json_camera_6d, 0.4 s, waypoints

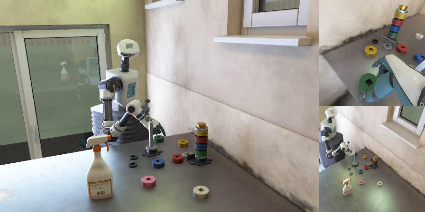R -4 165 1657, 35 75 56, 71 17 -68, 54, tips 15 0 125, 15 94 126, 6 44 74, -10 40 66, -22 39 59. Base. Camera 665, -3 -96 -27
{"arm": {"position": [-0.004, 0.165, 1.657], "rotation": [0.606, -0.637, 0.476, 0.712, 0.168, -0.681], "gripper": 0.054, "thumb": [0.015, 0.000, 0.125], "index": [0.015, 0.094, 0.126], "middle": [0.006, 0.044, 0.074], "ring": [-0.010, 0.040, 0.066], "little": [-0.022, 0.039, 0.059]}, "base": [0.000, 0.000, 0.000]}

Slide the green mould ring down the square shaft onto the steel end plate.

{"arm": {"position": [-0.004, 0.197, 1.666], "rotation": [0.606, -0.637, 0.477, 0.713, 0.167, -0.681], "gripper": 0.054, "thumb": [0.016, 0.000, 0.125], "index": [0.015, 0.094, 0.126], "middle": [0.006, 0.044, 0.073], "ring": [-0.010, 0.040, 0.066], "little": [-0.021, 0.039, 0.059]}, "base": [0.000, 0.000, 0.000]}
